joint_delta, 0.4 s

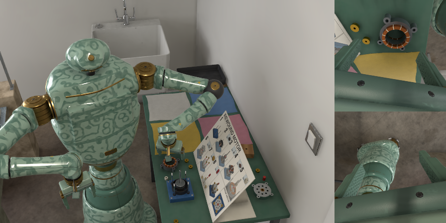R joints 104 54 -110 131 -122 91 -131, 354 -209 189, 0 1 -100, 1 -100 -1, 98. L joints 85 55 -112 135 107 -104 71, 255 257 105, -22 20 -95, -70 -71 1, 100. Torso joints 366. Base. Camera 1285 -308 1335, -68 36 -63, 49 87 -2

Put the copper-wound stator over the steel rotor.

L472472464505478476505500 B500500500
